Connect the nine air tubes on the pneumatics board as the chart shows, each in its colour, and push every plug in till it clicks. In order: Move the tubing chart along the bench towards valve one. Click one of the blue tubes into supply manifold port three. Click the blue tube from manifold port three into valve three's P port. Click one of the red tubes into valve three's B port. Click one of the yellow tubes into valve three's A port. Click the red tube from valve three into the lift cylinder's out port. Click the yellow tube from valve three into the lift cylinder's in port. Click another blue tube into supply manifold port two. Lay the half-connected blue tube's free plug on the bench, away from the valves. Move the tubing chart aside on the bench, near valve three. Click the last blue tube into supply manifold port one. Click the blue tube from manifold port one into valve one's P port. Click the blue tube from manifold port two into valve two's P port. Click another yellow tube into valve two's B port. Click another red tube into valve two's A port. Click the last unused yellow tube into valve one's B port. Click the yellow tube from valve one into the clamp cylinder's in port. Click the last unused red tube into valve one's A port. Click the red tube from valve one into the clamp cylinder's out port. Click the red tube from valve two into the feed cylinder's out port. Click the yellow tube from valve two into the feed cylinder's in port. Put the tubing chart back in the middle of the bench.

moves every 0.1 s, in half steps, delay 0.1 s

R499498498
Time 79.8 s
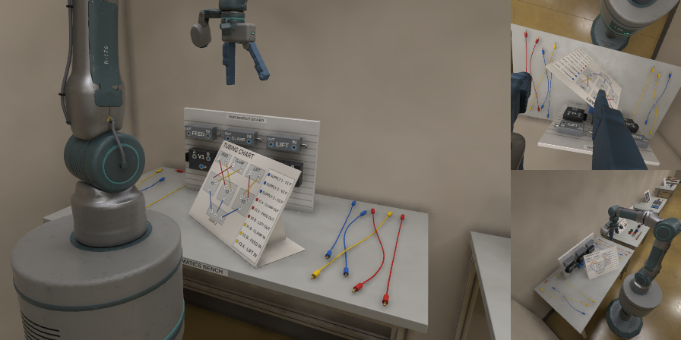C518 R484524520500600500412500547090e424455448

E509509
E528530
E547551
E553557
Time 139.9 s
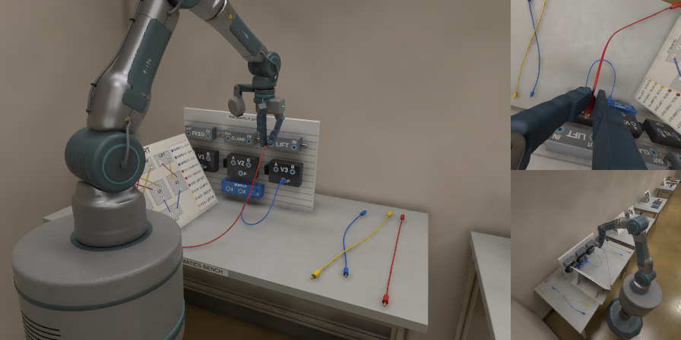C518 R512577550505599509409501541010e454468482

R559600533502500499500
R552588536
R543572536
R530550532
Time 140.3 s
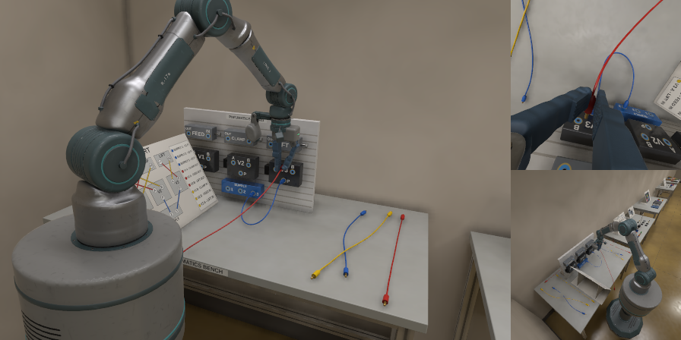C518 R526599557504600509409500541010e468482494

R520532530502500499500
R509512520
hold
hold
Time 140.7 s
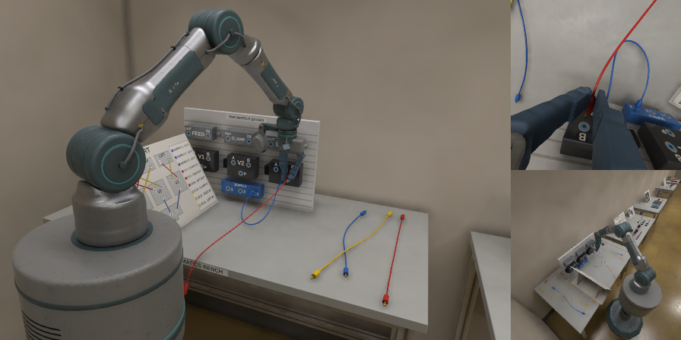C518 R531608563504600509409499541010e474490500

R497498499
hold
hold
hold
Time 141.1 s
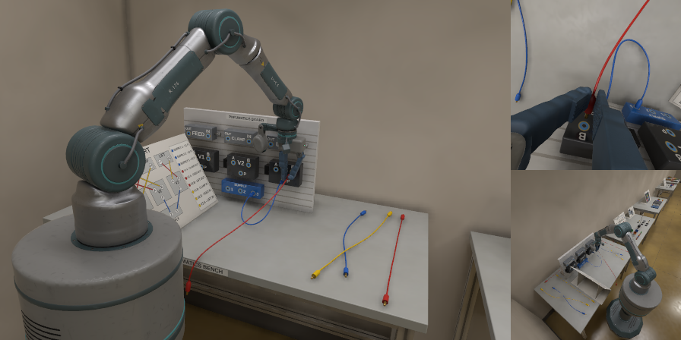C518 R531608563504599510409500541010e474490500

R497496499
hold
hold
hold
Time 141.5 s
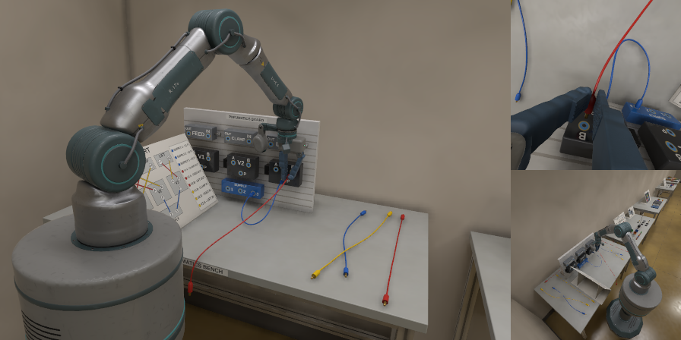C518 R531608563504599510409500541010e474490500

R499494507
R502494514501500497500
R504496514
R502496510
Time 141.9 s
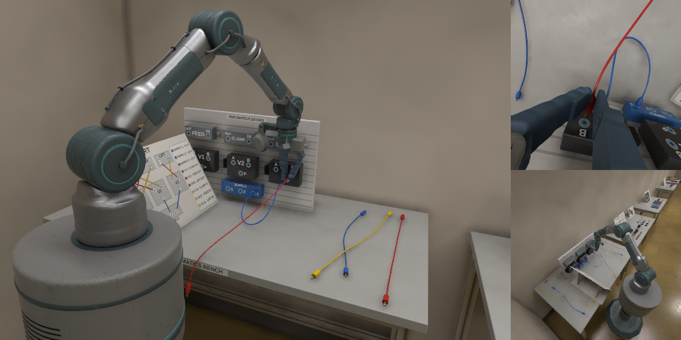C518 R531607565505599510409500541010e474491501

R502496508
R501496506
R500496504
R500496504
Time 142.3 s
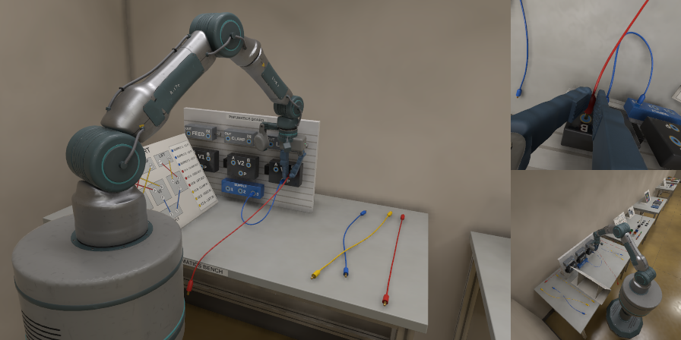C518 R532607567505599510409500541010e474492502

hold
hold
R498498501
hold
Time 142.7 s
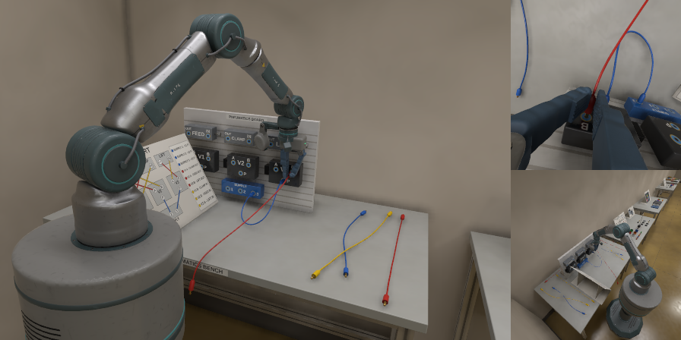C518 R532607567505599510409500541010e474492502

hold
R499496503504500498500
R501492506505500498500
R502490508507500497500
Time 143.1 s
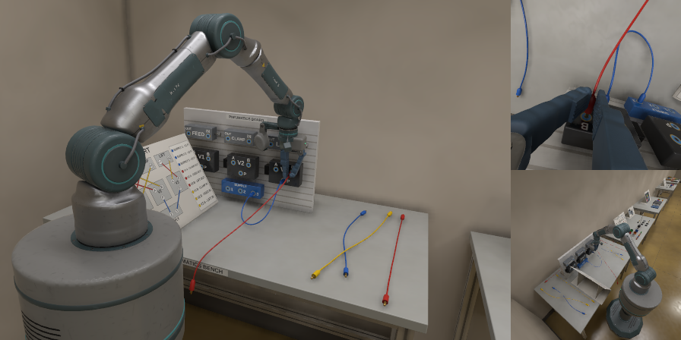C518 R533607568505599511409500541010e474492502

R502490510509500496500
R504492509
hold
R503494505504500498500
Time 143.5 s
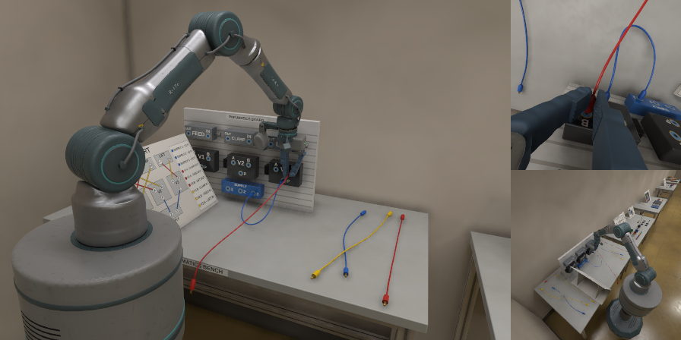C518 R533607569506599515409500541009e474491501

hold
hold
hold
R497498499500500500500
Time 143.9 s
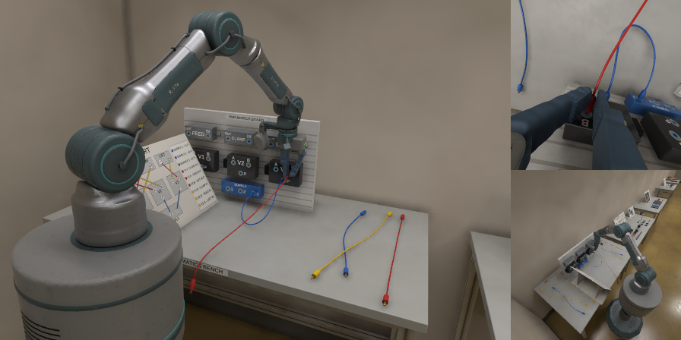C518 R533607569506599515409500541009e474491501

hold
hold
hold
R497496499
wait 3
R497496499500500500509
hold
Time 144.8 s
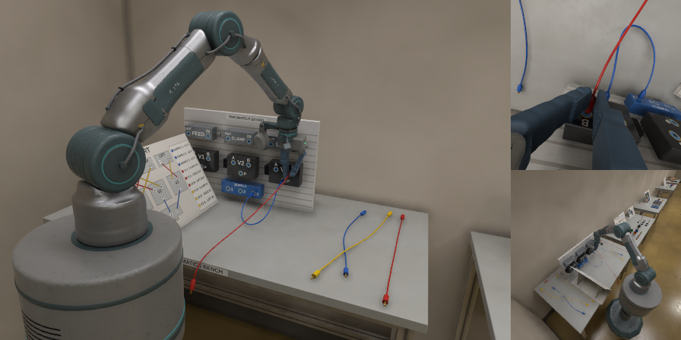C518 R533607569506599515409500541009e474491501

hold
hold
R497498499502500499500
R499506503510500493500
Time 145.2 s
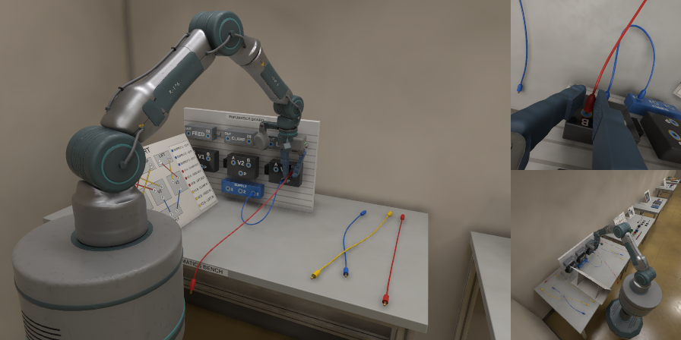C518 R533607569506599515409499541018e474491501

R498516505521500488500
R497518503524500489500
R500514500520500491500
R501506497513500494500
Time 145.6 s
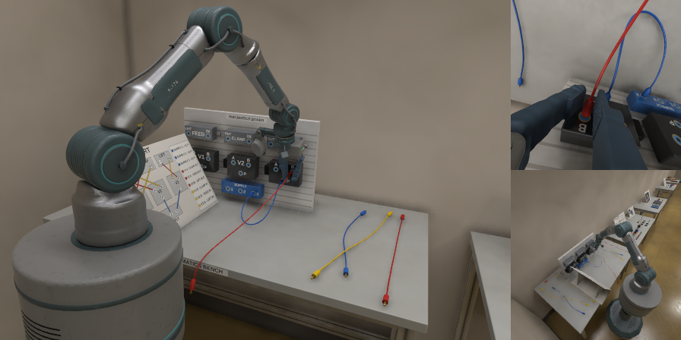C518 R533611570513595530409500541018e473488499

R499502498505500498500
hold
R497498499
R497496499502500499482
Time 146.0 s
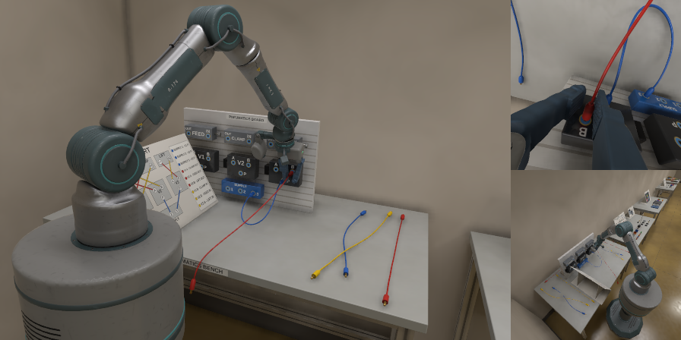C518 R533611570514594532409500541018e474488498

hold
hold
hold
R497498499498500501500
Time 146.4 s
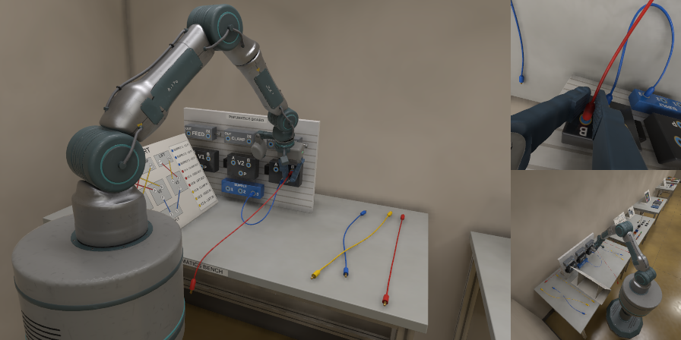C518 R533611570515593533409500541011e473488498

R497496497491500504500
R497492497482500508500
R499492503485500505500
R502496508494500501500
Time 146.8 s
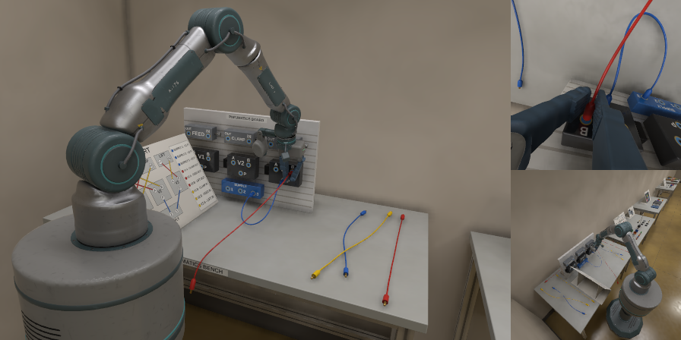C518 R533610569511597523409500542010e474490500

R503496512
R505496515
R506496517
R507494519
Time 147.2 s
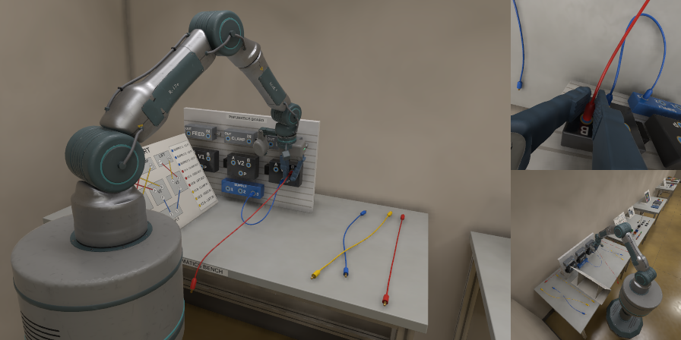C518 R534611571511597523409500542010e475492501

R504494514
R505494515
hold
hold
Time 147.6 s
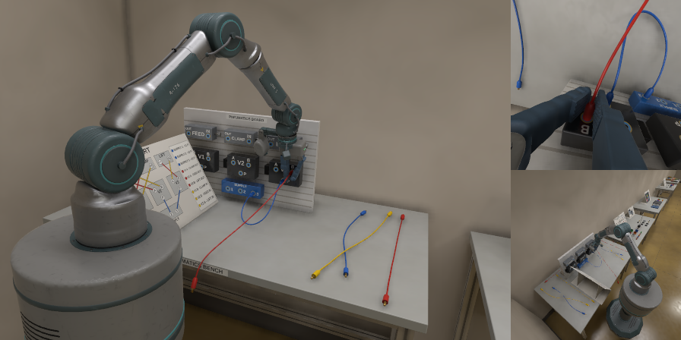C518 R534611571510597522409500542010e475492502

R502492510
R500492504
R499492503
hold
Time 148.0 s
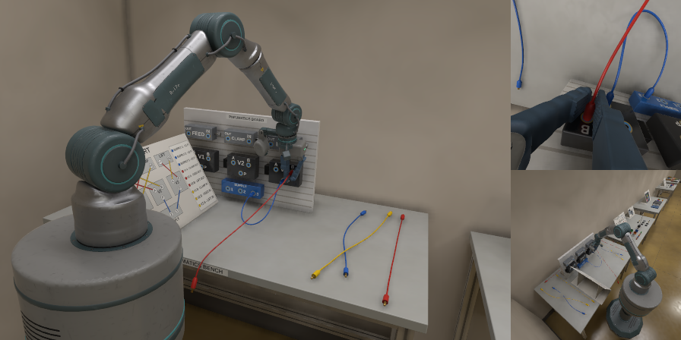C518 R534611571510597523409500542009e475492501

hold
R498492501
R497492499
hold
R497492499502498499511
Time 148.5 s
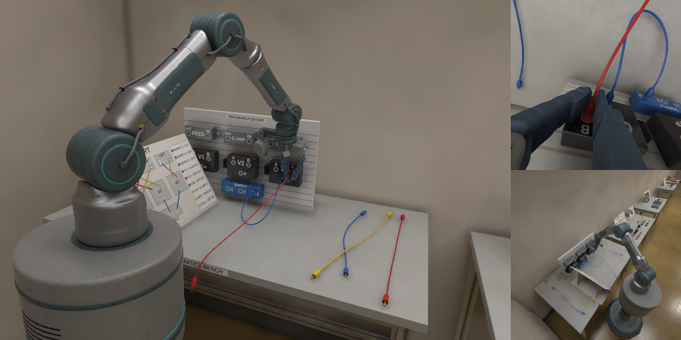C518 R534611571511597523409500542009e475491501

hold
hold
hold
R497494497
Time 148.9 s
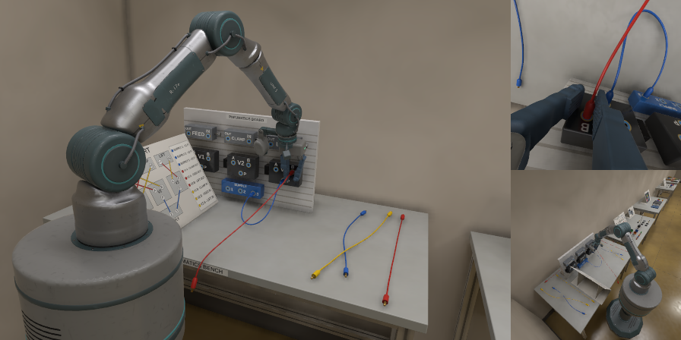C518 R534610571511597523409500541021e474491501

R494476492
R489454485500498500500
R487442475498490501500
R485440467499478503500
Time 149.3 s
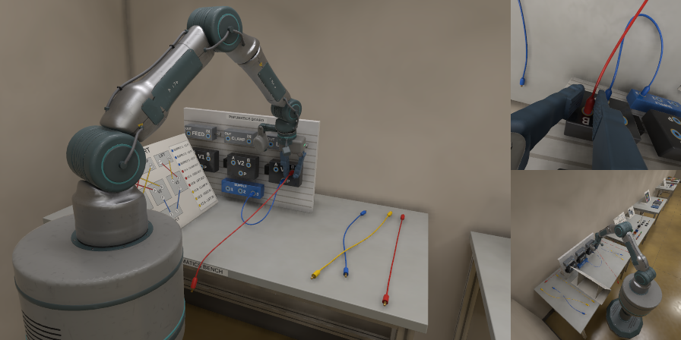C518 R533604569510597524408500539021e471486497

R490454454498464505500
R492470443496454508500
R497484437496450507500
R499492435495448507500
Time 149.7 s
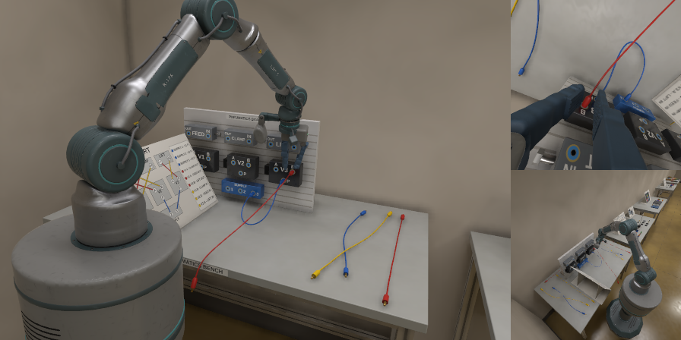C518 R531595558500597523401497512021e472481489

R498498434493448509500
R499502436492448508500
R499506436493448505500
R499508436493448505500
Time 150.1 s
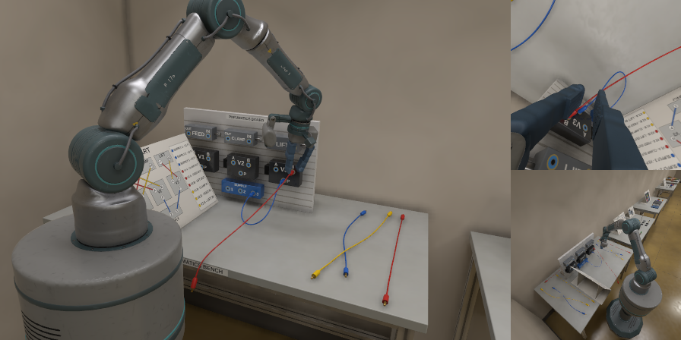C518 R531596544486598516404491473021e476482485

R501508435491448503500
R503510438490448502500
R504512438492448502500
R503512439492448502500
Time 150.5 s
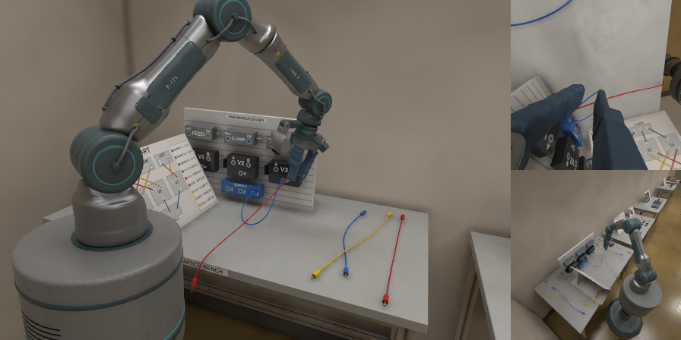C518 R532598532480598506420487442021e479483484

R505514439490448499500
R505516439490448498500
R507518441492446499500
R507518441492446498500
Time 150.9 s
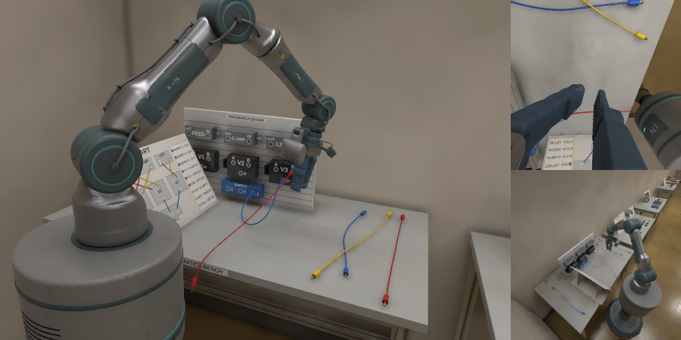C518 R534602517481598490453482414021e481484482

R508520440493448495500
R509522441493448494500
R509524442493448496500
R511526443493448495500
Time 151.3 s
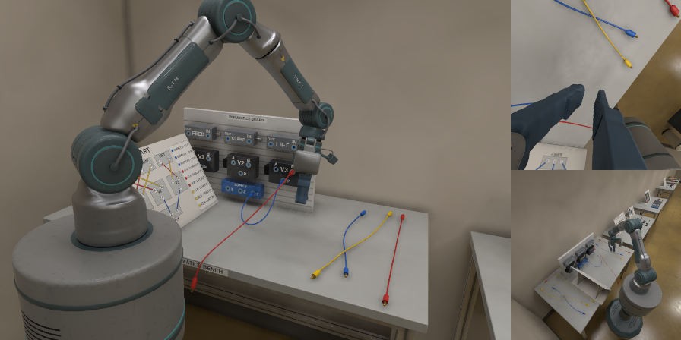C518 R537608504489597479491478403021e481483481

R510528443494448494500
R510528442494448494500
R513532443495448491500
R515538446496448491500
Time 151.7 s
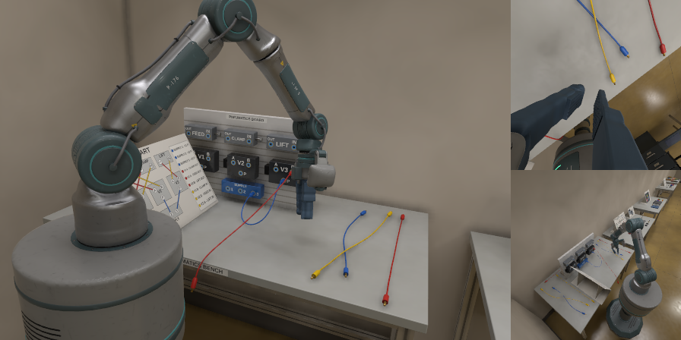C518 R539615492502596473528473408021e482482478

R514544448496450492500
R514546451499452493500
R513548461500458493500
R512546469499466494500
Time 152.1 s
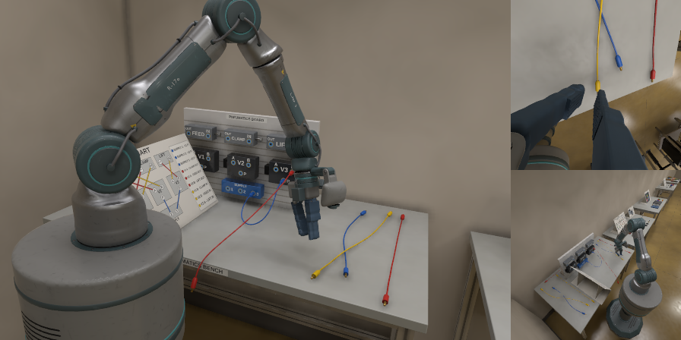C518 R543625481517595475559470425021e486485475

R509542479499478494500
R505536486500490497500
R503520494
hold
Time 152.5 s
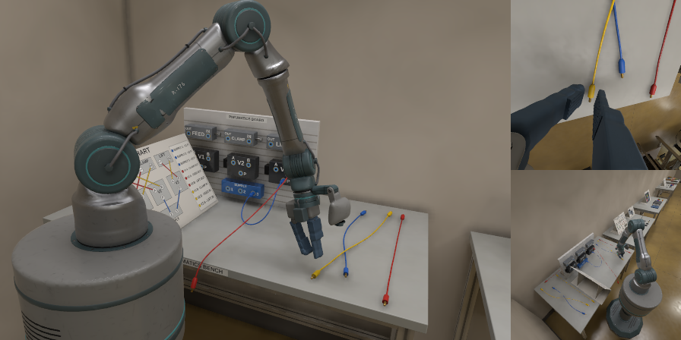C518 R545634477522595477568468434021e490488474

hold
R496496499
hold
hold
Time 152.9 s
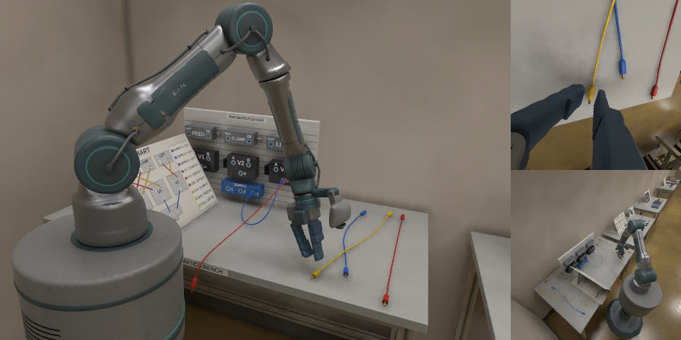C518 R546634477523595477568468434021e491489474

R500508497500496500500
R504518496501492499500
R507530493501488499500
R506534492500486500500
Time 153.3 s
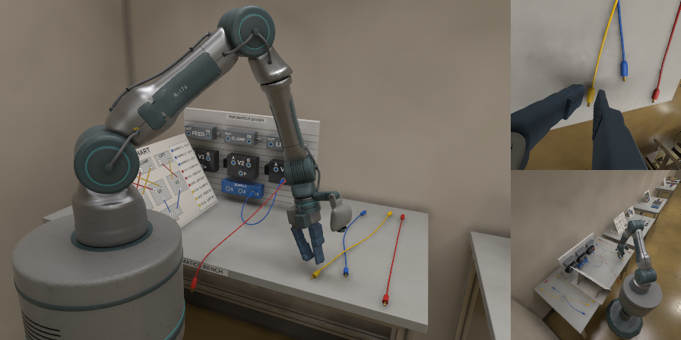C518 R547639476524595479572468438021e493492474

R506530492499488498500
R505524493500492497500
R502514496502496499500
R501508494500498500500
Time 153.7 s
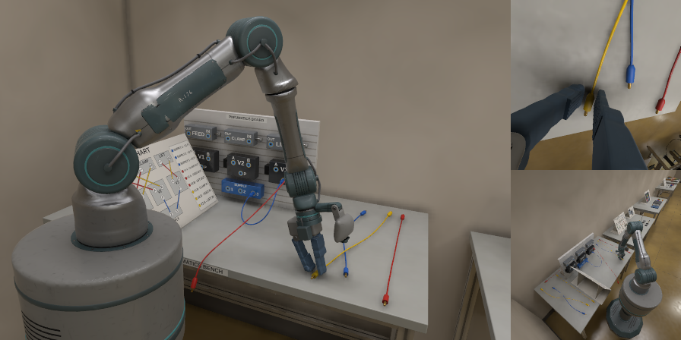C518 R548645475526595480575468443021e497496474

R500506497
R497506500
R497506500
R499508498
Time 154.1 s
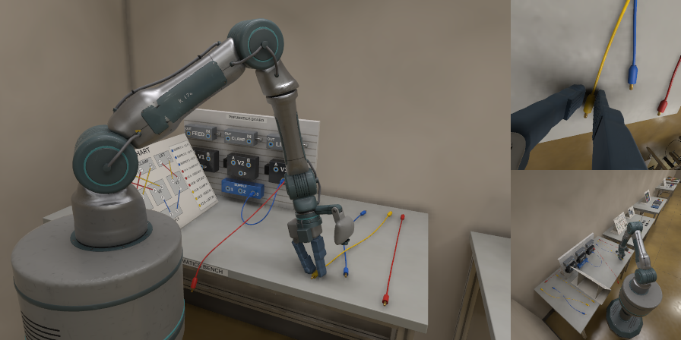C518 R548645475526595481576468443019e498497474

R499508498
R499510498499500498489
hold
hold
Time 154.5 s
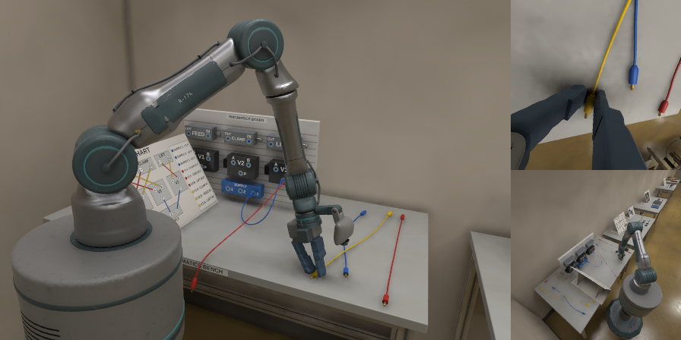C518 R548646475526595481576468443012e498497474

hold
hold
hold
R502482499
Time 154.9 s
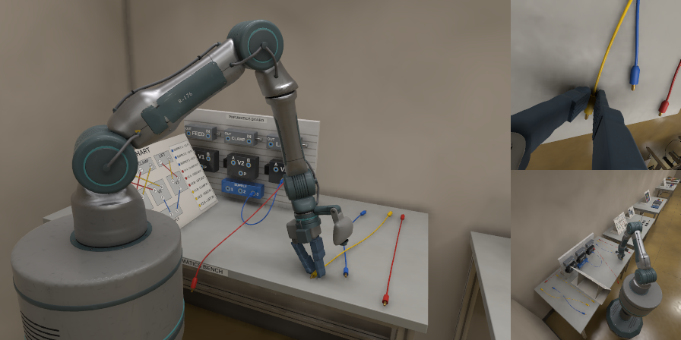C518 R548646475526594480576467443011e498497475

R504456505500504500500
R498432524501512502500
R494420545501518502500
R496410561501524504500
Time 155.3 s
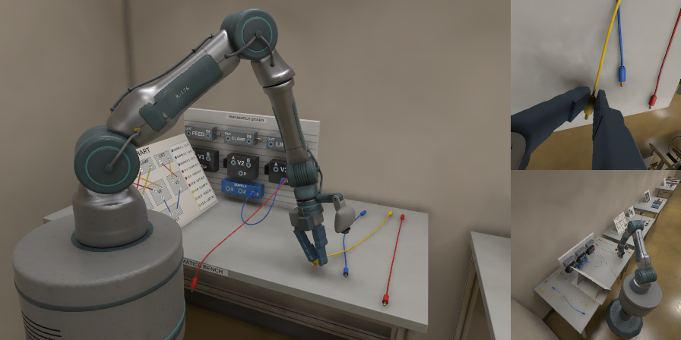C518 R549633480524595479571468437011e491489475

R496404565502528506500
R497402565506532506500
R497404562506534505500
R498404560506536505500
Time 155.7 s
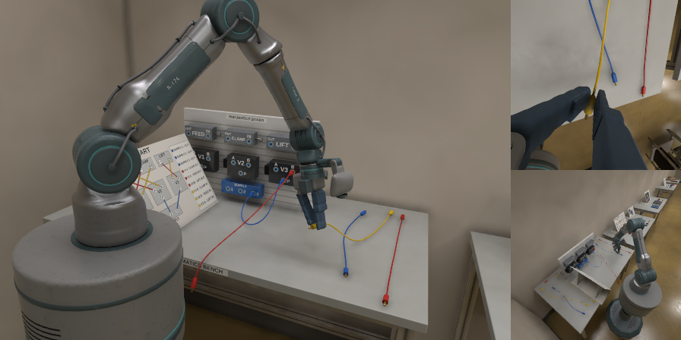C518 R548613494516596478555473421011e481482477

R502404557507538505500
R502406555509540505500
R502406553509542505500
R503406551509542504500
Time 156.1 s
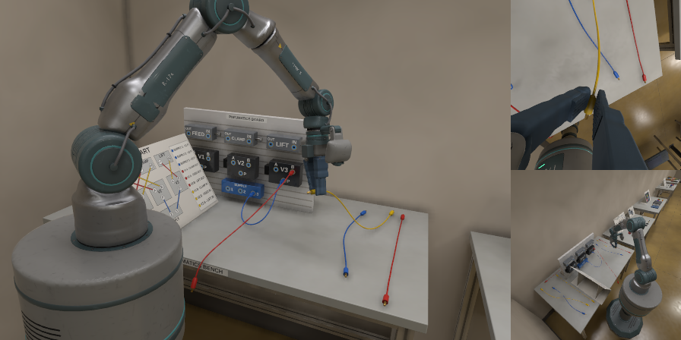C518 R549593506506598480530479407011e476478478

R503408549511542504500
R503410546512544503500
R506410541512544502500
R505410540512544501500
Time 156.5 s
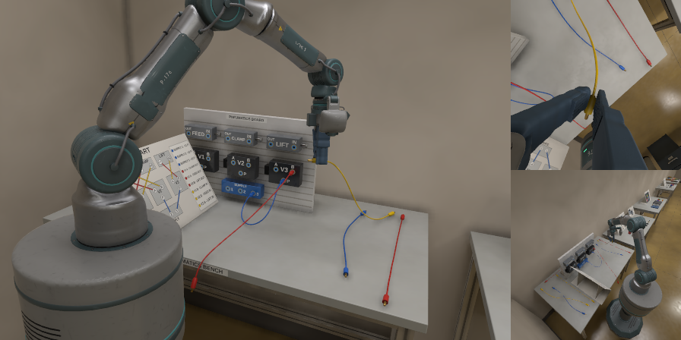C518 R550573517499599488499488401011e475477478

R507412538512544500500
R508414535512546499500
R507414535512546498500
R507412531511546495500
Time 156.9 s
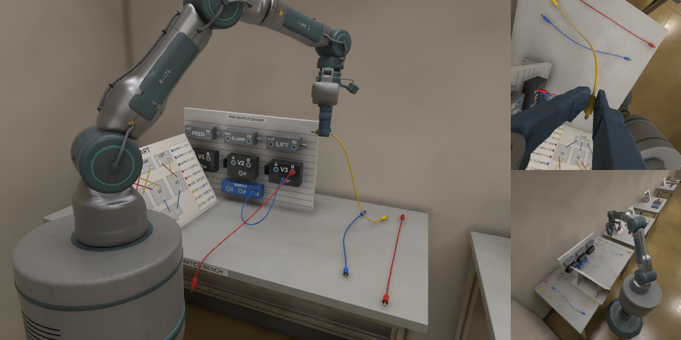C518 R552554525498600497465497406011e474476477

R507414529511546494500
R507414528511546495500
R507416524510546494500
R507418520510548490500
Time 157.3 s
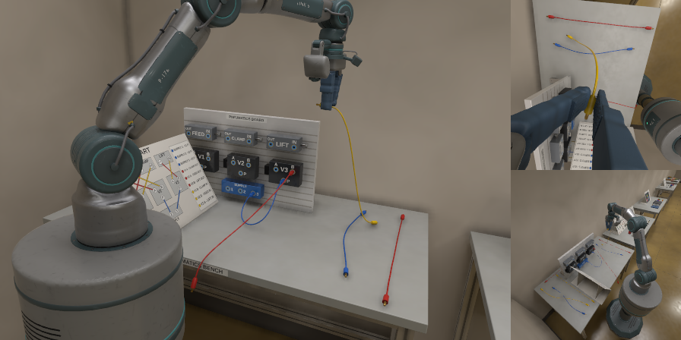C518 R554536531503600505434505425011e473475477

R506416519509548489500
R505416515507548490500
R504420511507548491500
R503422507506548490500
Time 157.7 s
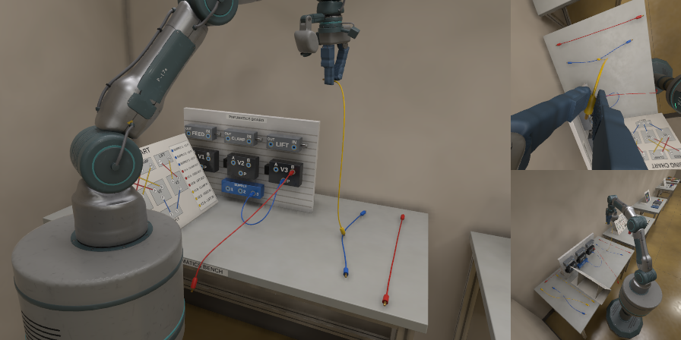C518 R556518535513599508412515454011e471475478

R499420502504550488500
R494424498503550488500
R490428493503550490500
R481436484502552490500
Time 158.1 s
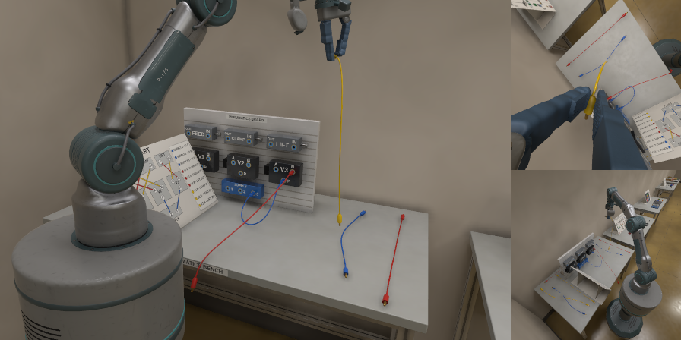C518 R556502535523597504403523491011e470475480

R472446477501552490500
R458462470500552492500
R448484463499550494500
R431518463500538498500
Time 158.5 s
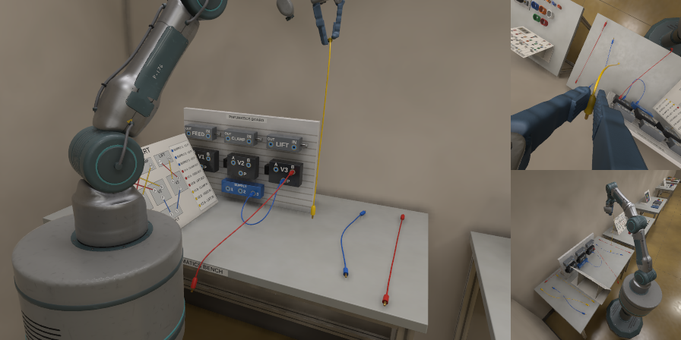C518 R548494529529596494409529529011e462469478

R418550467503524501500
R417576478504512505500
R422592490506502508500
R433604501507500512500
